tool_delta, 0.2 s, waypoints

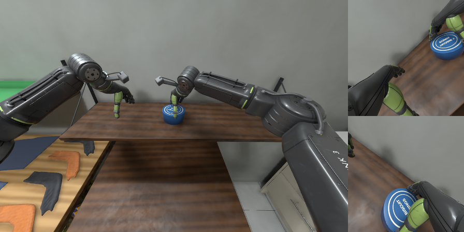R -3 316 511, -15 99 0, -11 -2 99, 96, tips 15 -21 119, 21 107 124, 5 107 125, -13 102 122, -28 101 104. L -221 278 453, 1 100 -1, -17 -1 -98, 96, tips 15 17 120, 21 -111 122, 4 -111 122, -13 -112 119, -28 -109 99. Base. Head 0 35. Camera 1445, 0 58 82, 100 0 0

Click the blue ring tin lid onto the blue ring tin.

R500500502t498507502i499492503m500497500r501497500l500500500 Lt500500500i500500500m500500500r500500500 B500500500 E500501
